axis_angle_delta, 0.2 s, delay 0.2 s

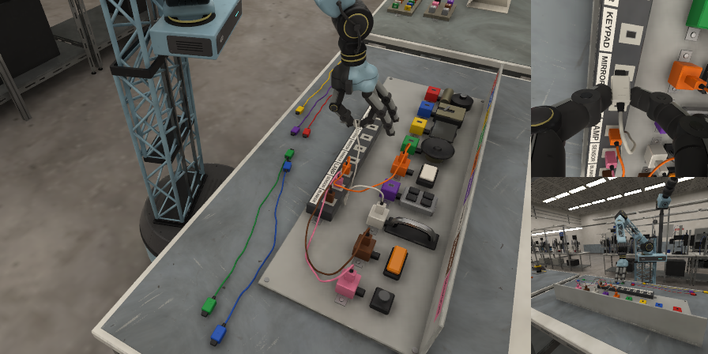R 607 -279 136, 19 1 -98, 96 -20 18, 12, tips 0 -18 175, 30 95 176, 0 18 177, -30 95 176. Base. Camera 528 -1200 773, -13 71 -69, 98 18 0

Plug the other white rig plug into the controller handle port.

position: 0.3 -2.5 -0.3; rotation: -0.88 0.42 -0.23 27.6; gripper: 0.0; thumb: 0.0 3.5 -2.1; index: 0.0 0.0 0.0; middle: 0.0 -5.2 -3.6; ring: 0.0 0.0 0.0
base: 0.0 0.0 0.0
